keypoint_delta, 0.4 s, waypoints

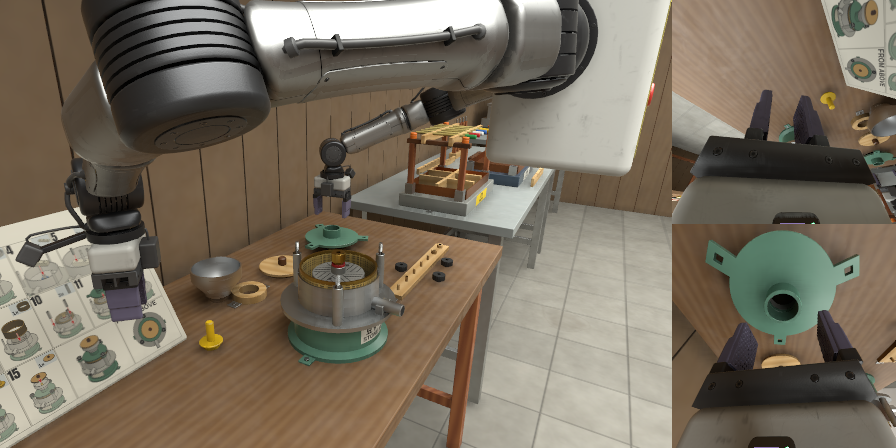R -9 402 1237, 0 100 0, 93 0 -37, 75. L -287 316 546, 0 100 0, -24 0 97, 30. Base. Camera 505, 0 34 94, 100 -1 0

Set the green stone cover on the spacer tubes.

R499511504500500500500500500 L500500500 B500500500
